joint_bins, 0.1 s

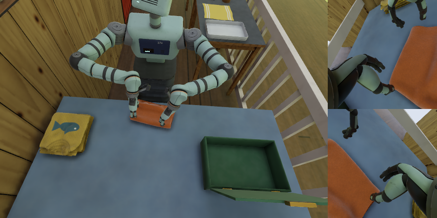R joints 95 51 -75 110 97 -100 120, 518 -74 897, -20 5 -98, 97 -12 -20, 46, tips 13 10 105, 18 69 105, 3 69 105. L joints 90 55 -70 99 101 -78 51, 557 97 896, -18 10 -98, -79 58 20, 47, tips 12 -9 104, 18 -69 105, 3 -69 105. Torso joints 173. Base. Camera 996 62 1697, -53 2 -85, -4 100 5

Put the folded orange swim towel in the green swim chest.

126 128 130 122 133 130 119 150 128 128 128 128 128 128 128 129 128 132 123 123 122 132 122 140 151 128 128 128 128 128 128 128 128 128 128 128 128 128
